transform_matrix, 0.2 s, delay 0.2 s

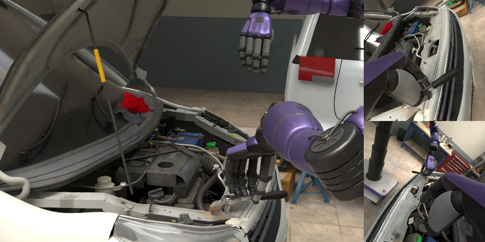R 599 -560 391, 1 0 -100, -1 100 0, 60, tips 26 38 217, 37 125 219, 7 125 219, -22 126 213, -48 130 191. L 557 77 58, 4 5 -100, -59 81 2, 9, tips 26 -63 218, 36 -99 219, 7 -99 219, -21 -100 213, -48 -96 191. Camera 442 1545 726, 23 -93 -27, -97 -24 1
right matrix: -1.000 -0.007 0.006 0.599 -0.007 1.000 0.000 -0.560 -0.006 0.000 -1.000 0.391; gripper: 0.060; thumb: 0.026 0.038 0.217; index: 0.037 0.125 0.219; middle: 0.007 0.125 0.219; ring: -0.022 0.126 0.213; little: -0.048 0.130 0.191
left matrix: -0.809 -0.587 0.043 0.557 -0.585 0.810 0.050 0.077 -0.065 0.015 -0.998 0.058; gripper: 0.009; thumb: 0.026 -0.063 0.218; index: 0.036 -0.099 0.219; middle: 0.007 -0.099 0.219; ring: -0.021 -0.100 0.213; little: -0.048 -0.096 0.191

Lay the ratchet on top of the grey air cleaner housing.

right middle: 0.007 0.124 0.219; ring: -0.022 0.127 0.213; little: -0.049 0.129 0.191
left matrix: -0.813 -0.582 0.032 0.589 -0.583 0.811 -0.045 0.065 0.000 -0.056 -0.998 0.117; gripper: 0.000; thumb: 0.029 -0.095 0.206; index: 0.035 -0.079 0.213; middle: 0.008 -0.088 0.215; ring: -0.021 -0.096 0.211
